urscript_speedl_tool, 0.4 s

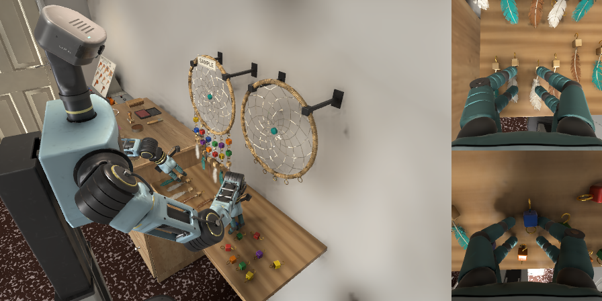R 14 856 774, -6 100 -4, 56 0 -83, 33, tips 19 -25 131, 19 24 131, -19 24 131, -19 -24 131. L -217 776 1009, 43 84 32, 57 2 -82, 29, tips 19 23 131, 19 -23 131, -19 -22 131, -19 22 131. Base. Camera 874, 0 54 84, 100 1 0

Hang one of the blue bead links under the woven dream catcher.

speedl(in_tool([0.000, -0.002, 0.002, 0.00, 0.00, 0.00]), a=5) # right
rq_move(224) # right
set_thumb([0.000, 0.012, 0.000]) # right
set_index([0.000, -0.010, 0.000]) # right
set_middle([0.000, -0.011, 0.000]) # right
set_ring([0.000, 0.011, 0.000]) # right
speedl(in_tool([0.000, 0.000, 0.000, 0.00, 0.00, 0.00]), a=5) # left
rq_move(188) # left
set_thumb([0.000, 0.000, 0.000]) # left
set_index([0.000, 0.000, 0.000]) # left
set_middle([0.000, 0.000, 0.000]) # left
set_ring([0.000, 0.000, 0.000]) # left
set_base([0.000, 0.000, 0.000])
